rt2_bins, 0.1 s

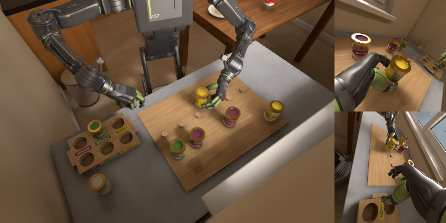R 474 -239 993, 0 0 -100, 17 99 0, 69, tips 15 4 124, 24 89 125, 6 88 125, -10 40 66, -21 39 59. L 471 85 914, -2 -87 -49, -100 1 1, 52, tips 14 -14 124, 23 -80 125, 6 -80 125, -10 -42 57, -21 -41 51. Base. Camera 979 -170 1650, -55 9 -83, 22 97 -4

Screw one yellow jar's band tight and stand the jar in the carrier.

0 125 141 130 128 128 158 71 128 128 128 128 128 128 128 128 128 128 128 128 128 128 128 119 107 125 128 128 101 156 128 128 128 128 128 128 128 128 128 128 128 128 128 128 128 128 128 128
